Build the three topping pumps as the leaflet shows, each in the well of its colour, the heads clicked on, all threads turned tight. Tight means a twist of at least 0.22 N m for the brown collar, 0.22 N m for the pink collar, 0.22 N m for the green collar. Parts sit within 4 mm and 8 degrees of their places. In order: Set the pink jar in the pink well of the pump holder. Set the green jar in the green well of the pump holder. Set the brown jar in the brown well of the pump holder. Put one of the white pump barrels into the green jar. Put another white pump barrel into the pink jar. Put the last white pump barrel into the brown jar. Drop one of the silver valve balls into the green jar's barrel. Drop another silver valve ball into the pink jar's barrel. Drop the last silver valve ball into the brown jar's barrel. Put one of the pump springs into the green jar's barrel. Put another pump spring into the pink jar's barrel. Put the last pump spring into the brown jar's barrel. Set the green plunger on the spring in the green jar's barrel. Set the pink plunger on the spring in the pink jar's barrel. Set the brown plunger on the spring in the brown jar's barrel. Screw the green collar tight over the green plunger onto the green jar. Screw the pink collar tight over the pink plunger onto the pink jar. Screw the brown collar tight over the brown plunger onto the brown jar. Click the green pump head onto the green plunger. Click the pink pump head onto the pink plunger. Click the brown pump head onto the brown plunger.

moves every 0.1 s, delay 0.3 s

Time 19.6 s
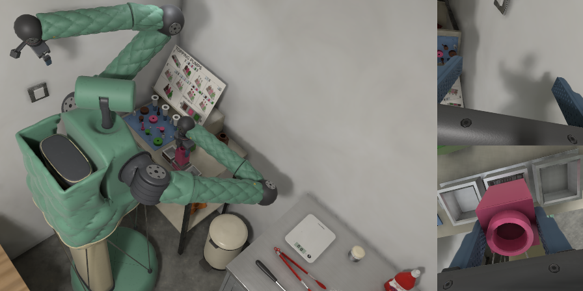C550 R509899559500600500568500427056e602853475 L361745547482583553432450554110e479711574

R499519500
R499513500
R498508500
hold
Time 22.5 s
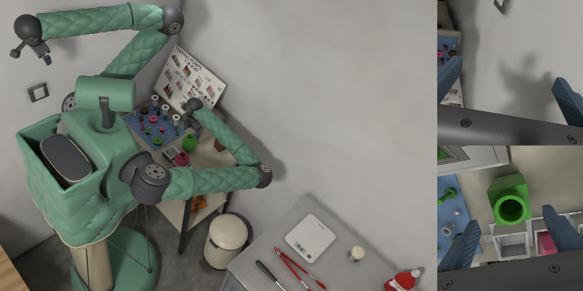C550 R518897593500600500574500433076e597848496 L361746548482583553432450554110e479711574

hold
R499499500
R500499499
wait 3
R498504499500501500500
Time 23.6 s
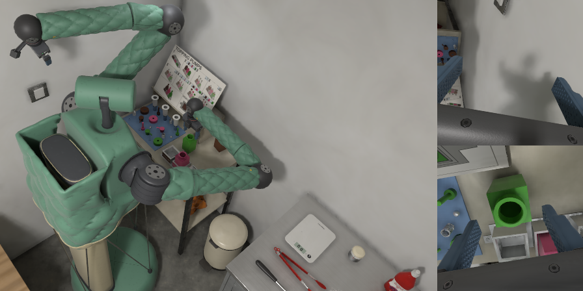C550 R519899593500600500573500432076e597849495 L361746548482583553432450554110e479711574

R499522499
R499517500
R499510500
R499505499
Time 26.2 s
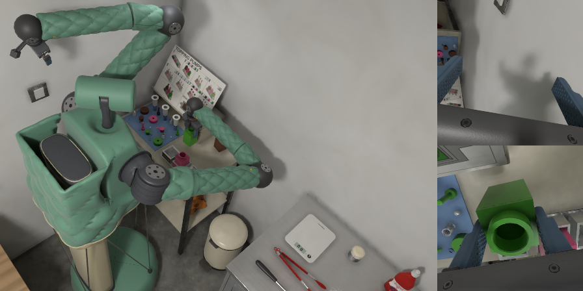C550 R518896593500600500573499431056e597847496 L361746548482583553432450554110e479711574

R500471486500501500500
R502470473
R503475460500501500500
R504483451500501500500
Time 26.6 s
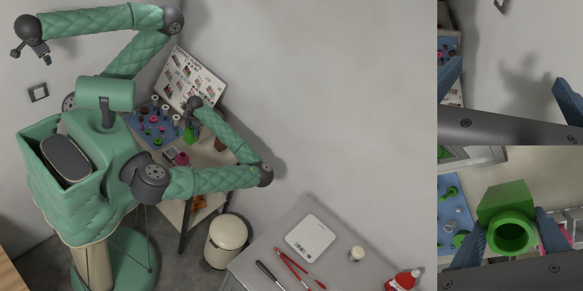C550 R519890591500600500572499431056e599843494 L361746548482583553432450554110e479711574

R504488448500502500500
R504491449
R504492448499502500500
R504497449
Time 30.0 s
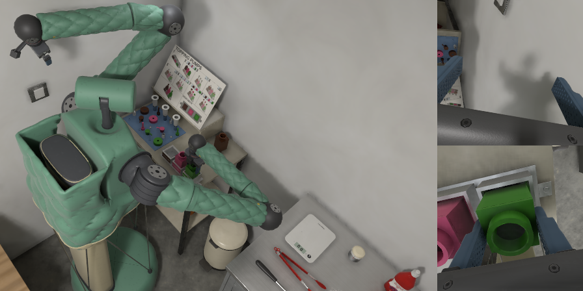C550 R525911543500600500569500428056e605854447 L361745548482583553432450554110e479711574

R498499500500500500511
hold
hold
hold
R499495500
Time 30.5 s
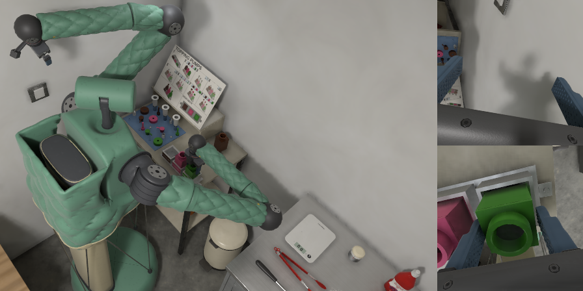C550 R525911543500600500569500428067e605854447 L361745548482583553432450554110e479711574

R499490500
R502482504
R507474511
R515473523500501500509
R523483534500503500500
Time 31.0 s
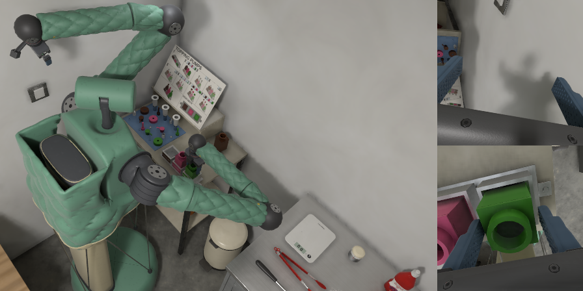C550 R525909543500600500569500428067e605853448 L361745547482583553432450554110e479711574

R529491542500503500500
R531495545500503500500
R532495545500503499500
R531495545501503499500
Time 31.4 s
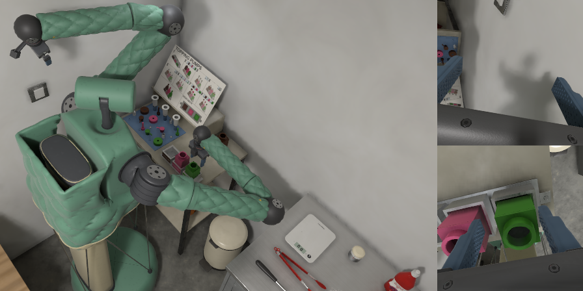C550 R532900554500600500567500426076e606848454 L361745548482583553432450554110e479711574

R532495545501503499500
R531496544500503500500
R531495544500503500500
R529496543501503499500
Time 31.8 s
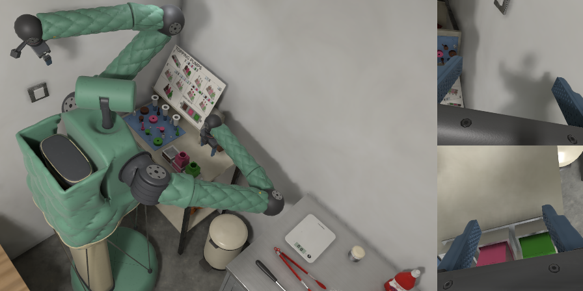C550 R546899573500600500564500423076e606846465 L361745548482583553432450554110e479711574

R526496538501502499500
R523496532501502499500
R516496523
R509498515500501499500
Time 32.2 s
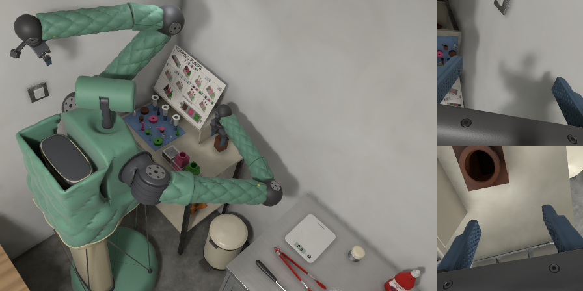C550 R558898591500600500561500421076e604844476 L361745548482583553432450554110e479711574

R504498508
hold
hold
hold
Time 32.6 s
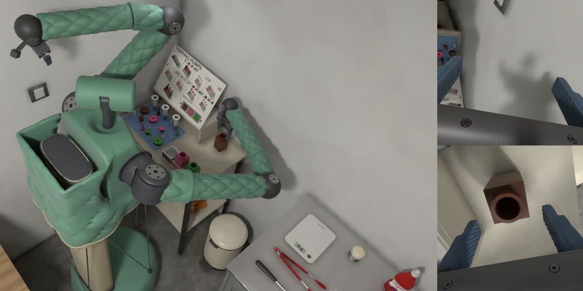C550 R565897600500600499559500420076e603843481 L361745547482583553432450554110e479711574

hold
R498505500
R497511500500499500500
R497518500
R498521500
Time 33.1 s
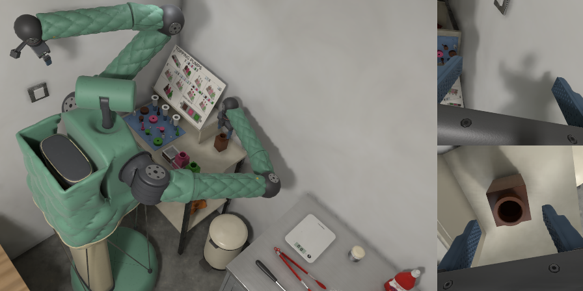C550 R565897600500600500559500420076e603843481 L361745547482583553432450554110e479711574

R498522500
R498521500
R498517500
R499511499
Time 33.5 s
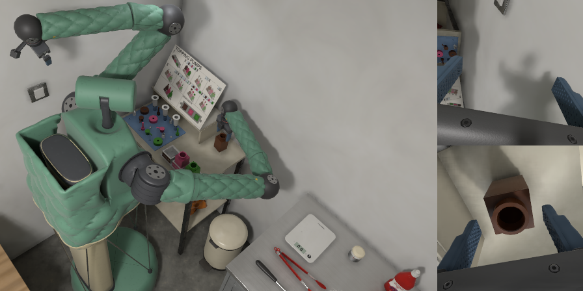C550 R565905600500600499560500420076e602847481 L361745548482583553432450554110e479711574

R499504500
hold
hold
R499498500500499500476
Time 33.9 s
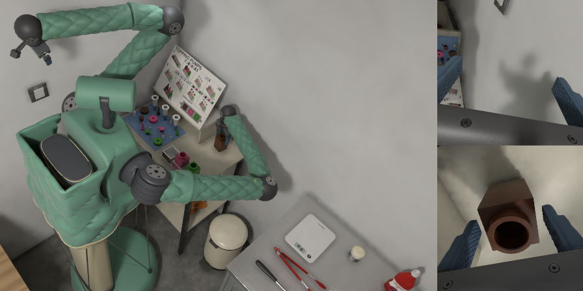C550 R565912600500600500560500420076e602850480 L361745548482583553432450554110e479711574

hold
hold
hold
R498498500
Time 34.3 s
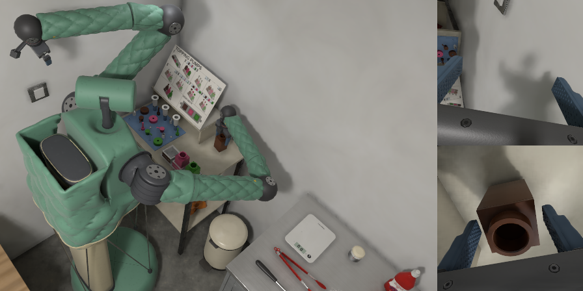C550 R565912600500600500561500421059e602850480 L361745548482583553432450554110e479711574

R498494500
R498488500500500500495
R499478500
R499471500
R499470500
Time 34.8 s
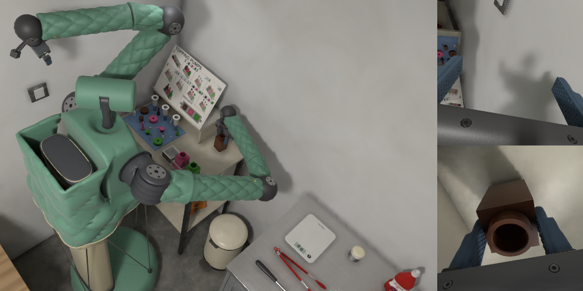C550 R565911600500600500561500421056e602849480 L361745548482583553432450554110e479711574

R498474500
R498480500
R499488500
R499494500
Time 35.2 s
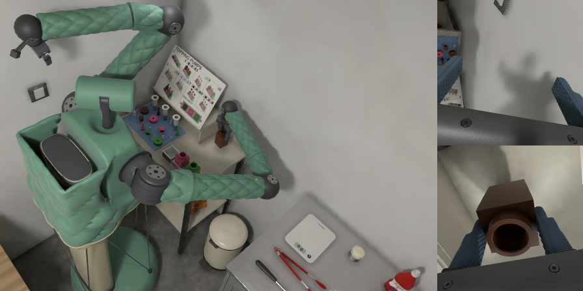C550 R565900600500600500561500421056e603844481 L361745547482583553432450554110e479711574

hold
hold
hold
hold
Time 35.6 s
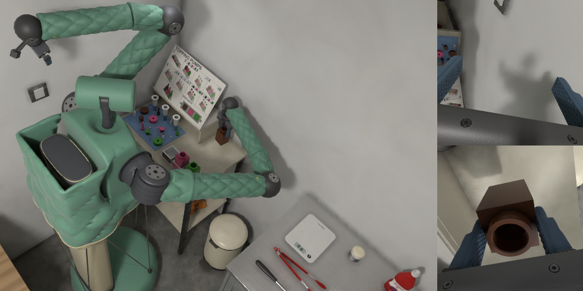C550 R565896600500600500561500421056e604843481 L361745548482583553432450554110e479711574

hold
R498498499
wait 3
R499492500
R498483500
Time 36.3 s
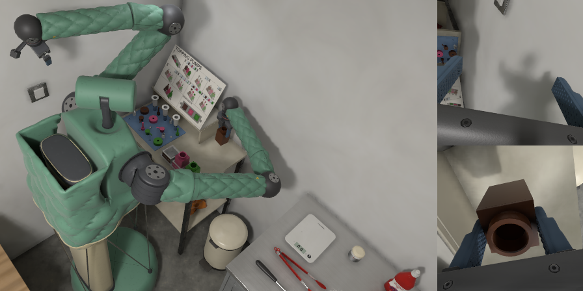C550 R565896600500600500561500421056e604843481 L361745547482583553432450554110e479711574

R495470499
R490462497
R479460493
R467463489500499500500
R455475486500498500500
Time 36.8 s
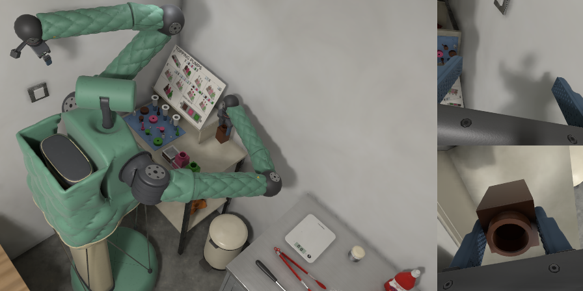C550 R564888600500600500561500421056e605838481 L361745548482583553432450554110e479711574

R448485483500498500500
R444492482500497500500
R444495482
R443496482499498500500
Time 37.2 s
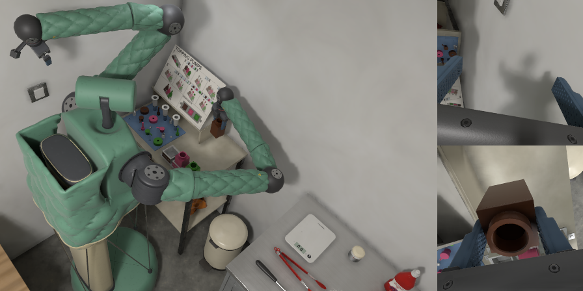C550 R549876595500600500562500422056e605835483 L361745547482583553432450554110e479711574

R442496481499497500500
R443496482
R443497481500498501500
R445503482500497501500e492495524
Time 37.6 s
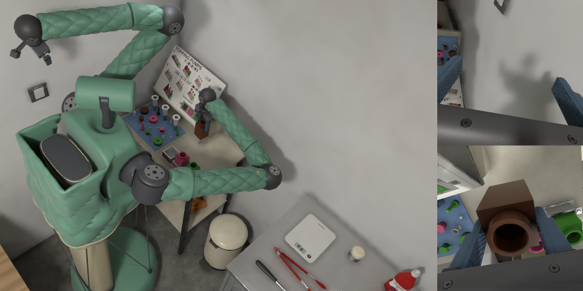C550 R527874586501600500565500424056e602836490 L361745548482583553432450554110e479711574

R447512482e493489524
R459527487500498500500e492502518
R471540491
R485541495
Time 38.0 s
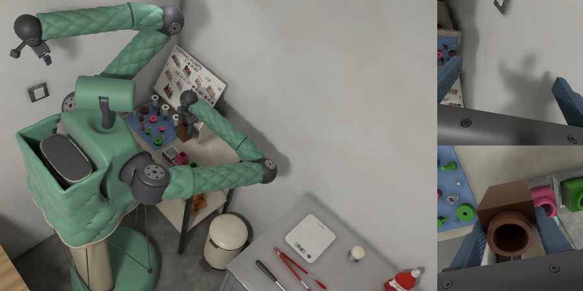C550 R504875578500600500568500426056e599835500 L361746548482583553432450554110e479711574

R495535498
R499525499
R499515499
R498505499
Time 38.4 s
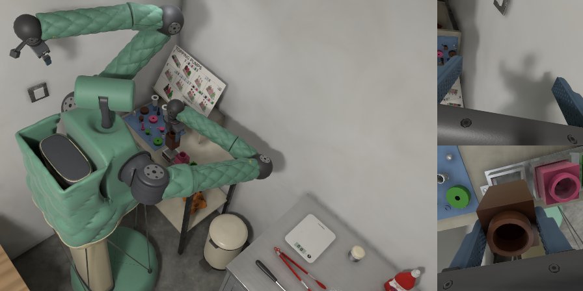C550 R494890575500600500568500427056e596843502 L361746548482583553432450554110e479711574

hold
R499498500
hold
hold
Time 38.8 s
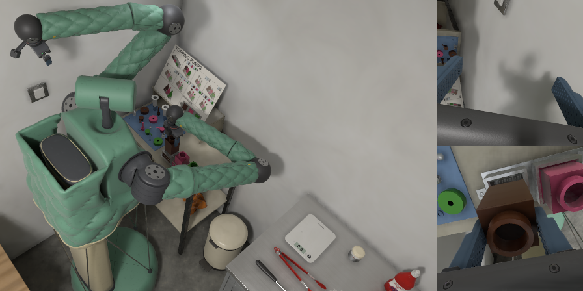C550 R494896575500600500568500427056e595846502 L361745548482583553432450554110e479711574

hold
R500499500
hold
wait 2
R499504499500499500500
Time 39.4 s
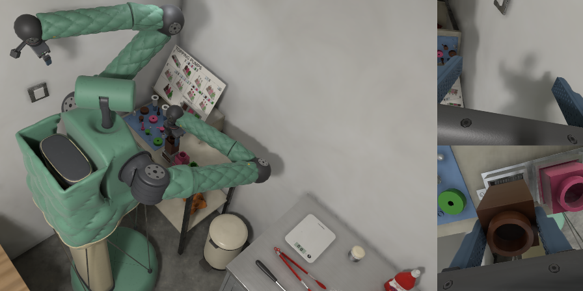C550 R495896575500600500568500427056e595846501 L361746548482583553432450554110e479711574

R499510499500498500500
R499516499
R499519499
R499522499
R499523500
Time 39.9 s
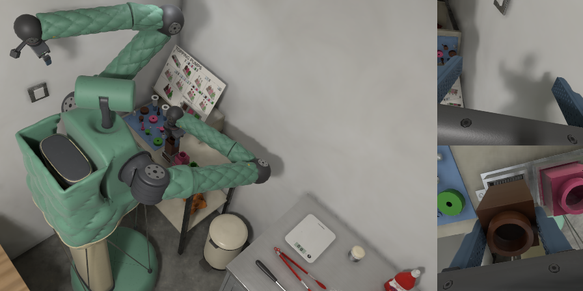C550 R495899575500600500570500428056e595848501 L361746548482583553432450554110e479711574

R499518500
R499511499
R499504499
hold
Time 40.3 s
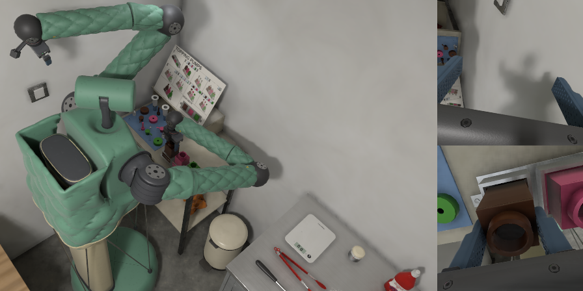C550 R495909575500600500570500428056e594852499 L361746548482583553432450554110e479711574

hold
R499499500500500500511
hold
hold
hold
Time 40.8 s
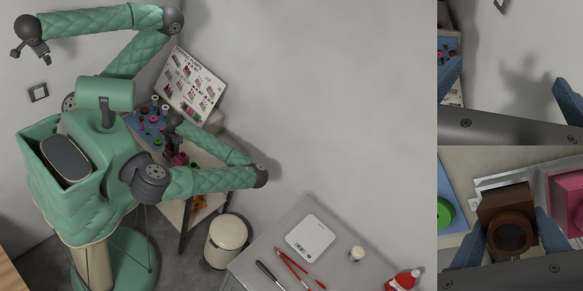C550 R495911575500600500570500428056e594853499 L361746548482583553432450554110e479711574

R499497500
R499492500
R499484500
R499472500
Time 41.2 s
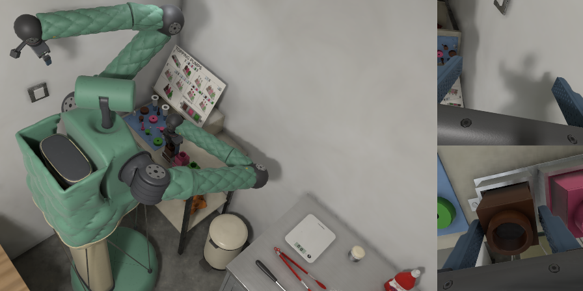C550 R495911575500600500570500428067e594853499 L361746548482583553432450554110e479711574

R499464502
R500467513
R501479526499500500491
R502489542
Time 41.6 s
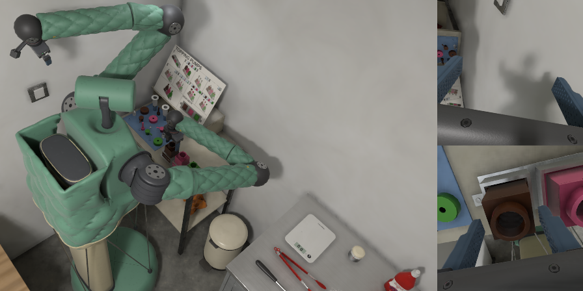C550 R495900575500600500570500428067e595848501 L361746548482583553432450554110e479711574

R502497553
R502501558
R503501558501501499500
R503500556
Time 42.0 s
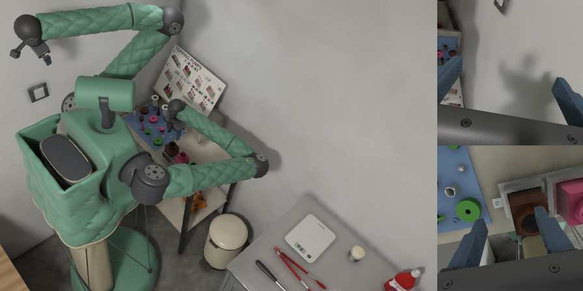C550 R495895591500600499570500428058e591844511 L361745548482583553432450554110e479711574

R503500554
R502500546
R502500536
R501500525
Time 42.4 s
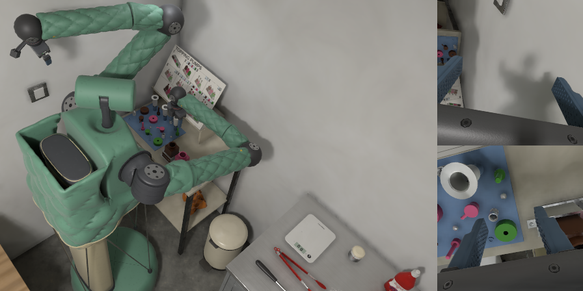C550 R496896612500600499569499428058e585842521 L361746548482583553432450554110e479711574

R501499515501501500500
R501499506
hold
hold
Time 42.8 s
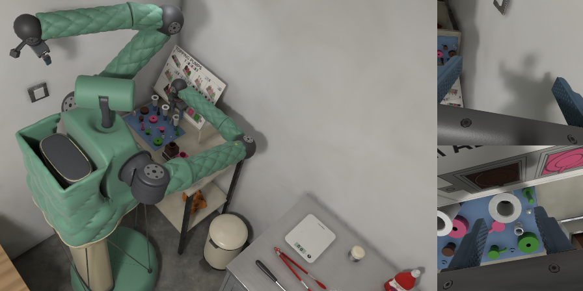C550 R497897626500600499569499428058e579841530 L361746548482583553432450554110e479711574

hold
hold
hold
hold
R500499498
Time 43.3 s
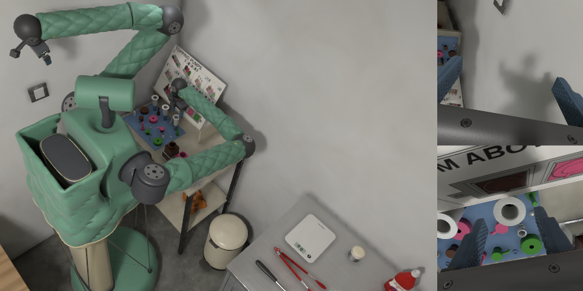C550 R497897627500600500569500427058e578841531 L361746548482583553432450554110e479711574

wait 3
R499501499
R499505499
R499510499
R499513499
R499511499
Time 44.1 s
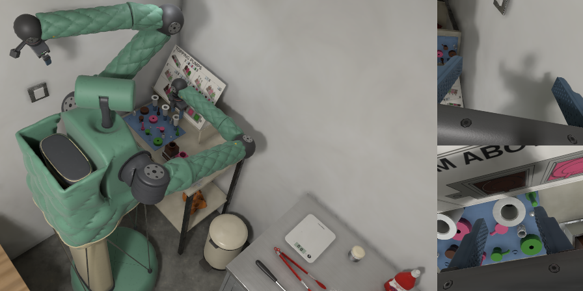C550 R497897627500600500569500427058e578841531 L361746548482583553432450554110e479711574

R499507499
hold
hold
R500498499500500500482
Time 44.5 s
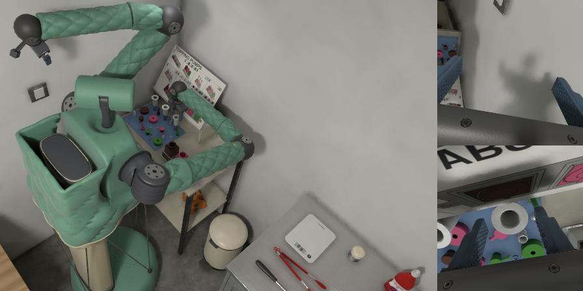C550 R497903627500600500568500427058e577844531 L361746548482583553432450554110e479711574

hold
hold
hold
R500498498
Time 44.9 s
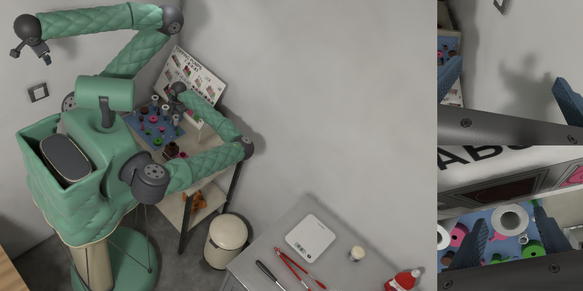C550 R497903627500600500569500427043e577844531 L361746548482583553432450554110e479711574

R500493498500500500495
R500485499e500498501
R500473499e502492501
R500464496e504487500
R503461487
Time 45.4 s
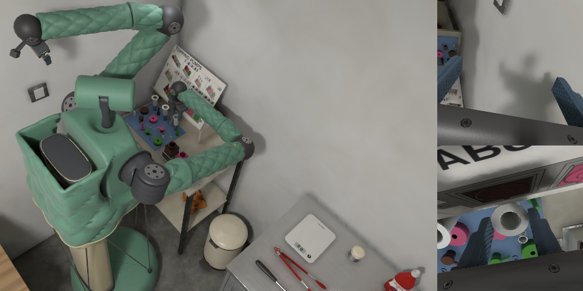C550 R497901627500600500568500427043e577843531 L361746548482583553432450554110e479711574

R507466475
R512474462
R514484452
R516489448
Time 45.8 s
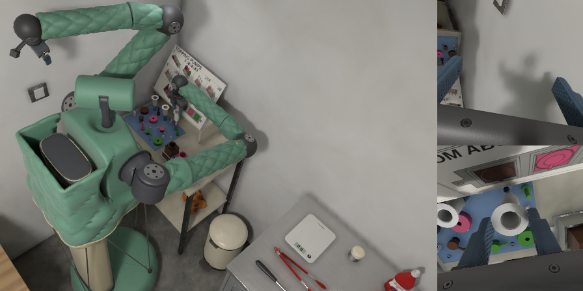C550 R498886622500600500568500427043e581837528 L360746548482583553432450554110e479711574

R516490447
R516491447
R515491447
R515491448
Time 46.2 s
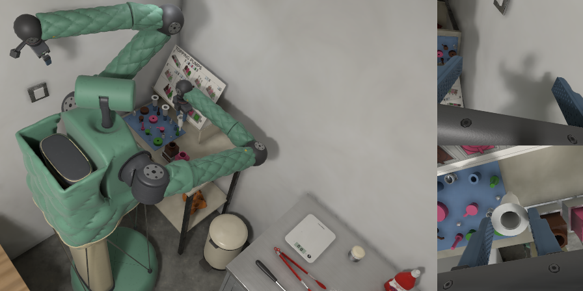C550 R505881602500600501569500427043e592834513 L361746548482583553432450554110e479711574

R515491449
R516491448
R515491448
R514491449
